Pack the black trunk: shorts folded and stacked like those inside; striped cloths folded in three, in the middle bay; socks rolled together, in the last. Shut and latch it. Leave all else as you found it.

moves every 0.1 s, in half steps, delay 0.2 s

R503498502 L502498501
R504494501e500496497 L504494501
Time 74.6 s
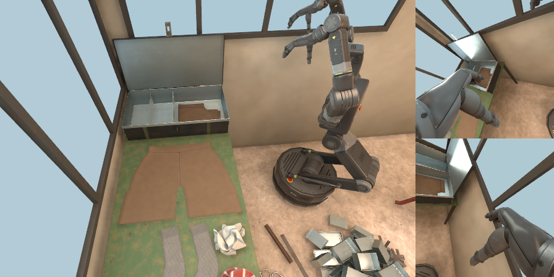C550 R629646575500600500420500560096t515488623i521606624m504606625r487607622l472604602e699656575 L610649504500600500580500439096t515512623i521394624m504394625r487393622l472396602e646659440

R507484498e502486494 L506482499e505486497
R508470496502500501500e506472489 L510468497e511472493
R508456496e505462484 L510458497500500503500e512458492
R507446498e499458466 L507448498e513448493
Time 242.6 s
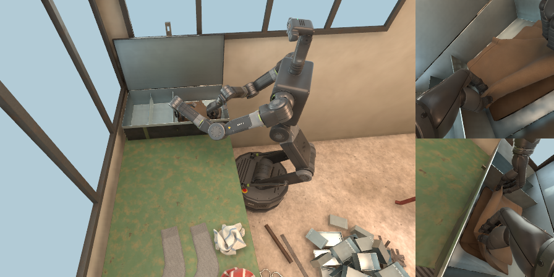C550 R509766514513599500401513505001t517536625i522553626m505551626r488548622l472549609e575748566 L457767516500600491502491400003t519464624i521446626m509448626r487452622l472451609e514725450

hold
hold
hold
R503498500499500502500t503536482i497479490m500490494r500502500l499502501 Lt501465483i498519491m496512494r500499500l499497500
Rt500516493i499499499m499504498r500508500l498509501 L503496500t498485493i499503497m496498498r500492500l498490501
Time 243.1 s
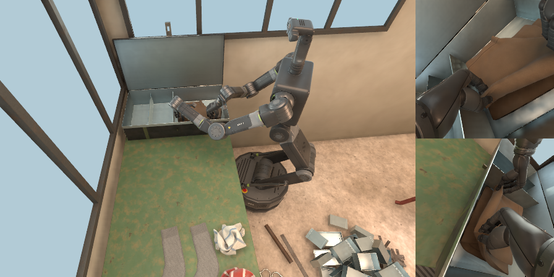C550 R509766514514599499401514505001t517536625i522553626m505551626r488548622l472549609e574748567 L457768516500599490502490401003t519464624i521446626m509448626r487452622l472451609e514725450

R504496501t498490499i499515500m498522501r499524500l498523501 Lt496509499i499484500m498485499r499474502l498479501
Rt498479500i499521499m499522499r500526500l501527499 L503496500t496518500i499484500m501481500r499472501l500478500
Rt499476501i499521498m500518499r500517499l502519499 Lt497522501i500481499m501484499r501482499
Rt500487500i500511499m500507499r501508499 Lt499513501i500490500m500488500l501491499
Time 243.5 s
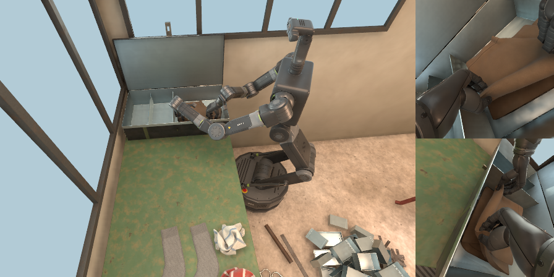C550 R509766514513599499401513505014t516534624i521561627m504566627r487564622l470565611e575748567 L457767516500599490502490401015t517467623i521436626m504439625r487434624l470435610e514725450

Rt500497500 Lt500504500l501494499
Ri500499500 Lt500499500m500497500r500500499
Rt500501500i500499500 Li500501500
hold
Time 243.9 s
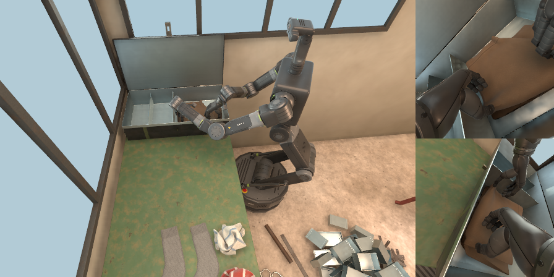C550 R509766514514599499401514505046t515516624i521577625m504577625r488577621l472579610e575748567 L457767515500599489502489401046t515484624i521423626m504424625r488423622l472422609e514725450

L502496501
R503496500e494492508
Re489488514 L503494500
R504494501 L503494500
Re493490509 L503494500
R506494499
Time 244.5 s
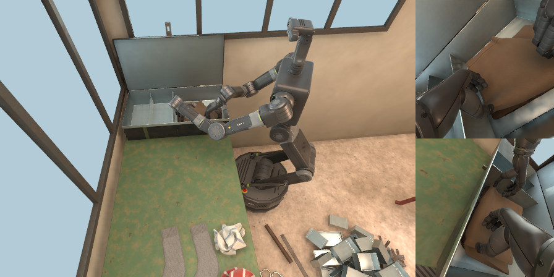C550 R509766514513599499401513505044t515517624i521576625m504577625r488577621l472579610e573747568 L457767515500599489502489401044t515483624i521424626m504424625r488423621l472421609e514725450

R503494500 L503494500
R504494498e492492507 L503496500
Re488488511 L503494500
R504494501
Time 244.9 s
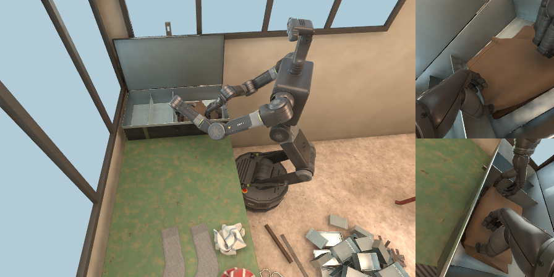C550 R510765513513599499401513505044t515517624i521576625m504577625r488577621l472579610e573746569 L457766515500599489502489401044t515483624i521424626m504424625r488423621l472421609e514725450

Re493490509 L502494501
R504496501 L503494500
hold
hold
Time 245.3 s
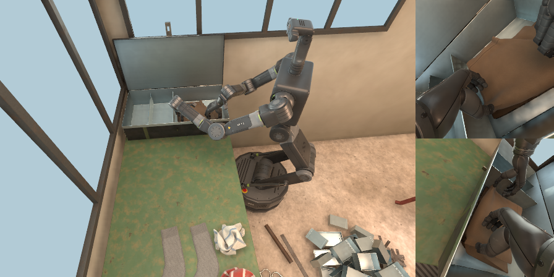C550 R510764513514599499401514505044t515517624i521576625m504577625r488577621l472579610e571744571 L457766515500599489502489401044t515483624i521424626m504424625r488423621l472421609e514725450

R503496500
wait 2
R502486501500500503500e495492506 L502484501502498501500
R504472501501500506500e488482511 L503468500504498501500
R506456499500500510500e479472519 L505450497507496501500
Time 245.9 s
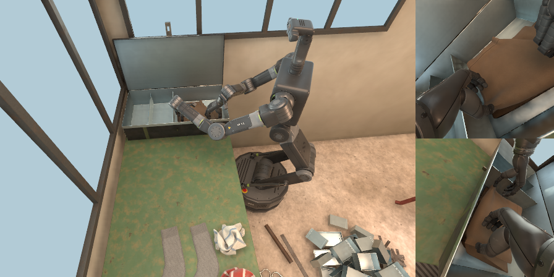C550 R510764513514599499401514505044t515517624i521576625m504577625r488577621l472579610e571743572 L457766515500599489502489401044t515483624i521424626m504424625r488423621l472421609e514725449

R508446496500500513500e474464523 L507442495510496500500
R507442498502500514500e471458523 L506438492510496500500
R508442496502498514500e474454523 L506436489510494500500
R508444496500496516500e476452527 L507438488512490502500
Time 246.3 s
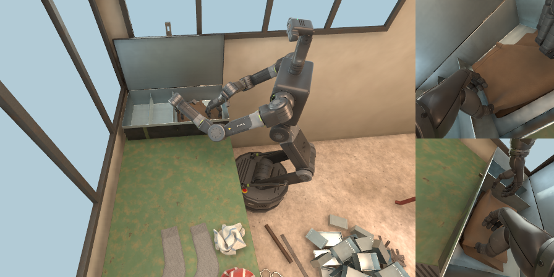C550 R510757513507600499400507505044t515517624i521576625m504577625r488577621l472579610e567738575 L457758515500600494505494400044t515483624i521424626m504424625r488423621l472421609e514724446

R509446495499494517500e478452528 L508440486513486503500
R511448496499492520500e483456528 L509444479513484503500e505500458
R512450494499490520500e488468521 L510444475513482503500
R513450493498490522500e493478515 L512444469514480501500
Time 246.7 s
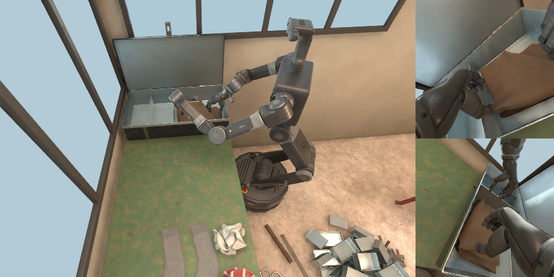C550 R511746512496600500400496502044t515517624i521576625m504577625r488577621l472579610e562728580 L458745512499600502511503401044t515483624i521424626m504424625r488423621l472421609e514723441

R515454491499490520500 L513448464514480501500
R516452492499490520500 L512448459513480503500
R516458492499490520500 L512452459513482503500
R513464493499492517500 L511460463510484503500
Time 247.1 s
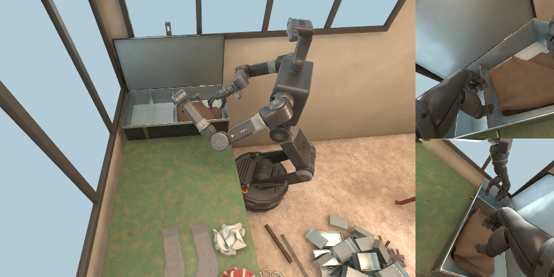C550 R513736510481598499402481496044t515517624i521576625m504577625r488577621l472579610e560723584 L460734506496599512525513404044t515483624i521424626m504424625r488423621l472421609e516724431

R512476494498494512500 L508470473507490501500
R507486498499496507500 L506484487503494500500
hold
hold
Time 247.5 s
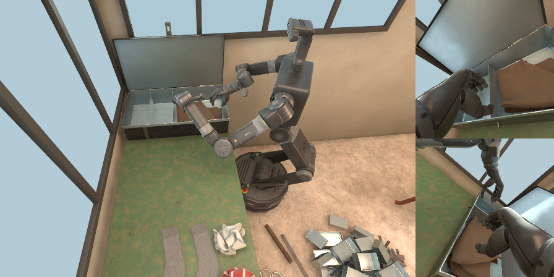C550 R515729508470595497405470490044t515517624i521576625m504577625r488577621l472579610e560722585 L461726499492598519535520408044t515483624i521424626m504424625r488423621l472421609e519725423

hold
hold
B501500502
B502502510
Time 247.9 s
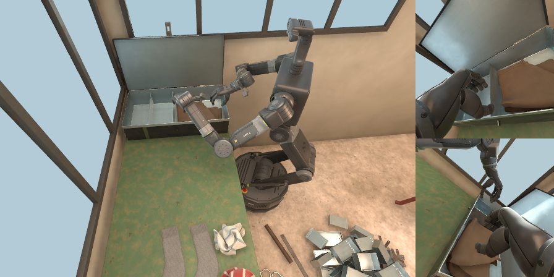C550 R515728508469595497406469490044t515517624i521576625m504577625r488577621l472579610e560721585 L461726498493598519536520409044t515483624i521424626m504424625r488423621l472421609e519725422

L502496501 B504504521
B506507533
B509509544
B511511554
